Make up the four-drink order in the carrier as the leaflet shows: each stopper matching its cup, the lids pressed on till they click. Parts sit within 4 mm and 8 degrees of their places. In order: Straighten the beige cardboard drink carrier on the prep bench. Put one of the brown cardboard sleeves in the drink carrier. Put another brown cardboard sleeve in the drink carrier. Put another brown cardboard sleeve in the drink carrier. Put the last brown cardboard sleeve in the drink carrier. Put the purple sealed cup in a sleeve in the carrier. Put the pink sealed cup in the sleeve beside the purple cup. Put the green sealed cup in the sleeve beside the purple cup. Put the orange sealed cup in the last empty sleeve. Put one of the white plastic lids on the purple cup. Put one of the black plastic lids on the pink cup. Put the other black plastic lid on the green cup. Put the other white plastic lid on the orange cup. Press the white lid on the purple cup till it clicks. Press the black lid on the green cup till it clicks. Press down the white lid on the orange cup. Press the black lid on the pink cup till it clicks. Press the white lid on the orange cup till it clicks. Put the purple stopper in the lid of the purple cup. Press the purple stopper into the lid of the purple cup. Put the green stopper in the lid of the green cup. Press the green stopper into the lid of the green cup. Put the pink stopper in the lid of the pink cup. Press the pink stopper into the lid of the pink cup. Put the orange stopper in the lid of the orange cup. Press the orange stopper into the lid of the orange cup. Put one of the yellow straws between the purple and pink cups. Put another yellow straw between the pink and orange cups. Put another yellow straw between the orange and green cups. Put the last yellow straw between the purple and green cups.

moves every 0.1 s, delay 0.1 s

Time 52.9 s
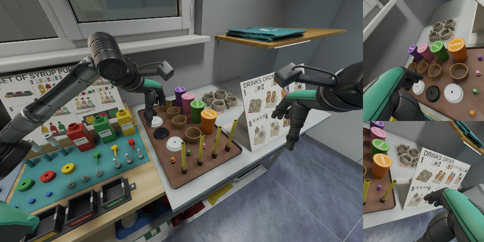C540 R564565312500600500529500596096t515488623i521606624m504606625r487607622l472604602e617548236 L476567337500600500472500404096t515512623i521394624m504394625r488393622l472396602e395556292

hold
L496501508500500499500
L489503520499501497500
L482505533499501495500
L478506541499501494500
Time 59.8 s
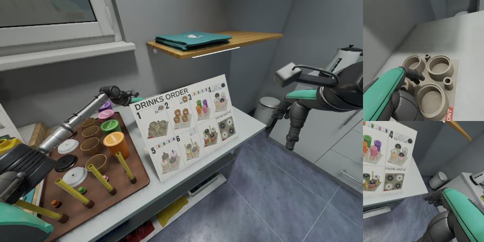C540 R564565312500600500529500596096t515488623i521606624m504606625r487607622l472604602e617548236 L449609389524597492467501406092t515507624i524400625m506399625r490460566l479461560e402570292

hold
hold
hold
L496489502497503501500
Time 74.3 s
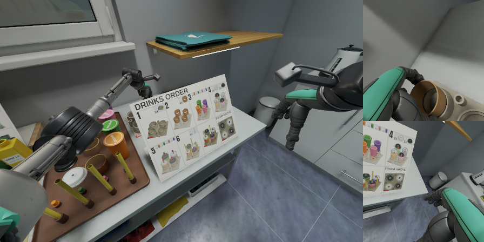C540 R564565312500600500529500596096t515488623i521606624m504606625r487607622l472604602e617548236 L448601416500600500503500400065t515493624i523412625m506412626r490460563l479461556e430557309

hold
L499505502501500501500
L497509503502500502500
L498510502
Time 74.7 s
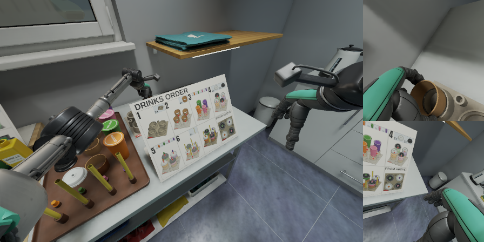C540 R564565312500600500529500596096t515488623i521606624m504606625r487607622l472604602e617548236 L448601417500600500503500400065t515492624i523412625m506412626r490460563l479461556e430557309

L499508501
L500505500
L500502499500500501500
Lt499497500i501502500
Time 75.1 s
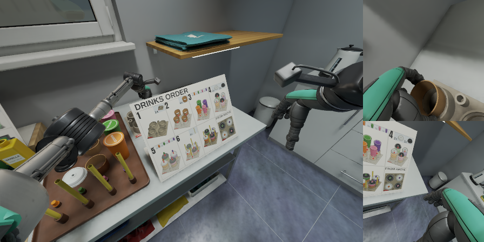C540 R564565312500600500529500596096t515488623i521606624m504606625r487607622l472604602e617548236 L447605417498600502503502400065t515492624i523412625m506412626r490460563l479461556e431558309

hold
L500499500t499498500
Lt500499500i499500500
Lt501501500i499499500m500499500
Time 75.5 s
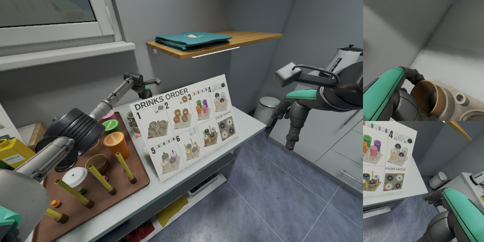C540 R564565312500600500529500596096t515488623i521606624m504606625r487607622l472604602e617548236 L447605417497600502503502400065t514492624i524413625m506412626r490460563l479461556e431558309

Lt501502500i499498500m500498500
Lt501502500i500498500m500497500
Lt500503500i500497500m500497500
Lt500507500i500494500m500495500r500500501l500500501
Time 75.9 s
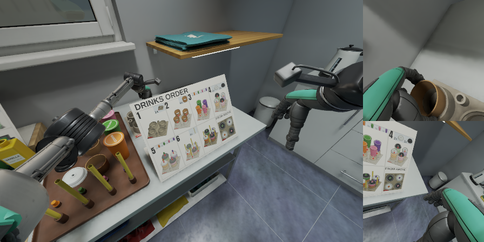C540 R564565312500600500529500596096t515488623i521606624m504606625r487607622l472604602e617548236 L447605417498600502503502400069t515494624i523411625m506410626r490460563l479461556e431558309

Lt500510500i500491500m500491500r500500502l500500502
Li500494500m500494500
Lr500500502l500500502
L499498499
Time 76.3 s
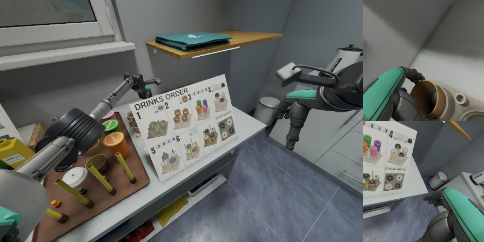C540 R564565312500600500529500596096t515488623i521606624m504606625r487607622l472604602e617548236 L447605417498600502503502400087t515504624i523402625m506402626r490460564l478461558e431558309

L496486497r500500501
L490474493r500500501
L477469484500501499500
L466473474500502499500e451504482
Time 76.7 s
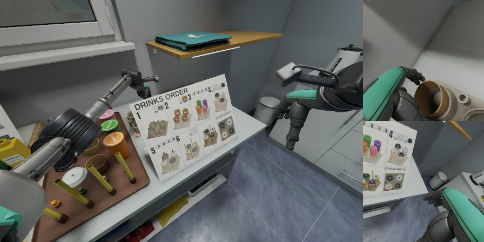C540 R564565312500600500529500596096t515488623i521606624m504606625r487607622l472604602e616548236 L445600416497600502503502400088t515505624i523402625m506402626r490460566l478461559e427558308

L459476469500503500500
L459479468500504500500
L459482468499504499500
L459483467499505499500
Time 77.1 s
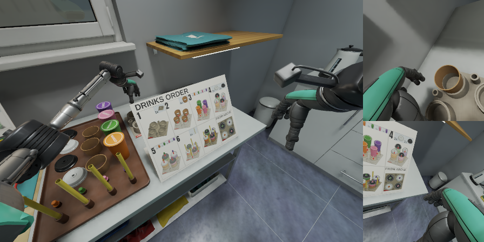C540 R564565312500600500529500596096t515488623i521606624m504606625r487607622l472604602e617548236 L431591405498600502499502400088t515505624i523402625m506402626r490460566l478461559e408560300

L458485467499505499500
L457488467499506500500
L456493467499506499500
L456498466500506499500
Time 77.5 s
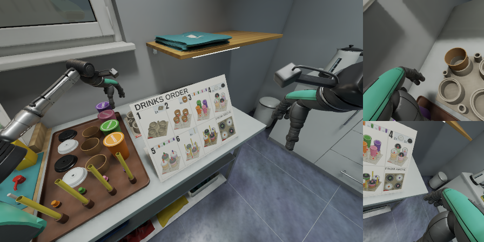C540 R564565312500600500529500596096t515488623i521606624m504606625r487607622l472604602e617548236 L414585392499600501492501400088t515505624i523402625m506402626r490460566l478461559e391557288

L457501466500505499500e467470460
L458501466500504500500e471457459
L459505467499504500500
L463511470499504500500
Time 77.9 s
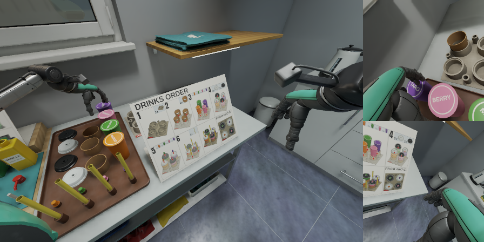C540 R564565312500600500529500596096t515488623i521606624m504606625r487607622l472604602e617548236 L396585378500600501485501401088t515505624i523402625m506402626r490460566l478461559e377545271

L472526478
L482540486
L490546493
L494540496
